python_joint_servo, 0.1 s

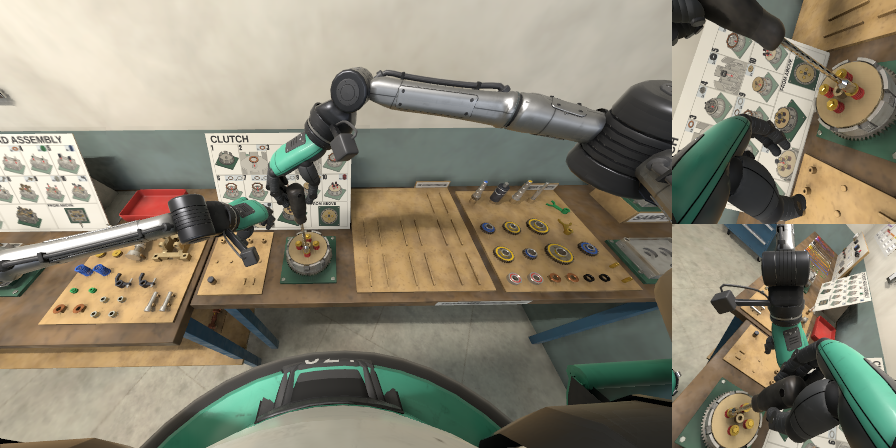R joints 90 31 -89 101 103 -56 -23, 403 58 274, 0 -1 -100, 1 100 -1, 30, tips 15 24 124, 21 69 125, 4 69 125, -13 69 121, -28 73 110. L joints 61 66 -85 126 32 -54 32, 428 182 135, 19 25 -95, -79 61 0, 55, tips 15 -12 124, 23 -83 126, 6 -82 125, -10 -41 66, -21 -39 59. Torso joints 411. Base. Head -3 51. Camera 80 -4 595, 62 -3 -78, -5 -100 0
right.servo_j([1.568, 0.536, -1.552, 1.765, 1.800, -0.985, -0.405])
right.gripper.move(0.030)
right.move_thumb(0.015, 0.024, 0.124)
right.move_index(0.021, 0.069, 0.125)
right.move_middle(0.004, 0.069, 0.125)
right.move_ring(-0.013, 0.069, 0.121)
right.move_little(-0.028, 0.073, 0.110)
left.servo_j([1.068, 1.159, -1.491, 2.200, 0.554, -0.943, 0.562])
left.gripper.move(0.055)
left.move_thumb(0.015, -0.012, 0.124)
left.move_index(0.023, -0.083, 0.126)
left.move_middle(0.006, -0.082, 0.125)
left.move_ring(-0.010, -0.041, 0.066)
left.move_little(-0.021, -0.039, 0.059)
torso.move(0.411)
base.move(0.000, 0.000, 0.000)
head.move(-0.051, 0.888)

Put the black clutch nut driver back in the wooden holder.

right.servo_j([1.571, 0.534, -1.540, 1.759, 1.815, -1.000, -0.419])
right.gripper.move(0.019)
right.move_thumb(0.015, 0.027, 0.124)
right.move_index(0.021, 0.067, 0.126)
right.move_middle(0.004, 0.065, 0.125)
right.move_ring(-0.013, 0.064, 0.121)
right.move_little(-0.028, 0.066, 0.110)
left.servo_j([1.050, 1.079, -1.516, 2.283, 0.333, -1.149, 0.623])
left.gripper.move(0.056)
left.move_thumb(0.015, -0.011, 0.124)
left.move_middle(0.006, -0.083, 0.126)
left.move_ring(-0.010, -0.040, 0.066)
head.move(-0.053, 0.886)
